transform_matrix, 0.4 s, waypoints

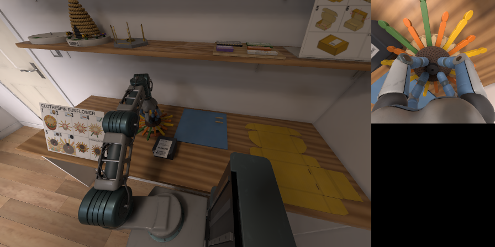R 303 -470 122, 0 0 -100, 14 -99 0, 36, tips 0 -28 157, 28 0 157, 0 28 157, -28 0 157. Base. Head -78 44. Camera -43 82 667, 15 -70 -69, -98 -21 0
matrix: 0.990 0.140 0.003 0.303 0.140 -0.990 -0.003 -0.470 0.003 0.003 -1.000 0.122; gripper: 0.036; thumb: 0.000 -0.028 0.157; index: 0.028 0.000 0.157; middle: 0.000 0.028 0.157; ring: -0.028 0.000 0.157
base: 0.000 0.000 0.000
head: -1.362 0.767

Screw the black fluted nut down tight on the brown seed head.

matrix: 0.524 0.851 0.001 0.302 0.851 -0.524 -0.003 -0.470 -0.002 0.002 -1.000 0.122; thumb: 0.000 -0.027 0.157; index: 0.027 0.000 0.157; middle: 0.000 0.026 0.157
head: -1.360 0.767
